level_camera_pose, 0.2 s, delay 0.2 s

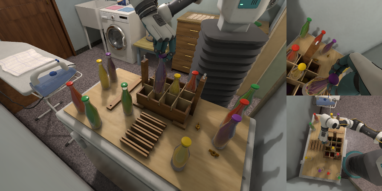R 63 255 463, -1 100 0, 75 1 -66, 18, tips 15 31 124, 24 63 125, 6 63 125, -10 43 56, -22 42 51. Base. Camera 1425, -2 70 71, 100 3 0
R516564366499600500575501434018t500500500i500500500m500500500r500500500l500500500 B500500500

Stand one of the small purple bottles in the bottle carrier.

R514568371500600500577500436003t502517494i498491497m500492497r500499500
